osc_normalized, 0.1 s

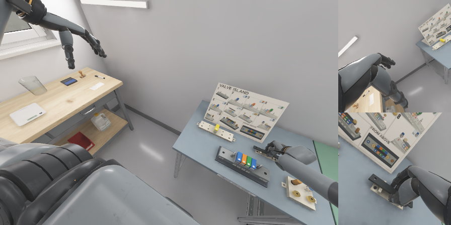R 692 -346 29, 0 0 -100, 100 -2 0, 19, tips 17 28 124, 25 64 125, 6 64 125, -13 40 66. L 330 509 553, 0 0 -100, -100 0 0, 96, tips 17 13 122, 29 -106 123, 6 -107 125, -18 -107 121. Base. Camera 119 41 721, 58 35 -73, 51 -86 0

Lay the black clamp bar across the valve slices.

[0.000, 0.000, 0.000, 0.000, 0.000, 0.000, 0.95, 0.000, -0.009, 0.000, -0.001, -0.013, 0.000, 0.000, 0.000, 0.000, 0.000, 0.000, 0.000, 0.000, 0.000, 0.000, 0.000, 0.000, 0.000, -1.00, 0.000, 0.000, 0.000, 0.000, 0.000, 0.000, 0.000, 0.000, 0.000, 0.000, 0.000, 0.000, 0.000, 0.000, 0.000]
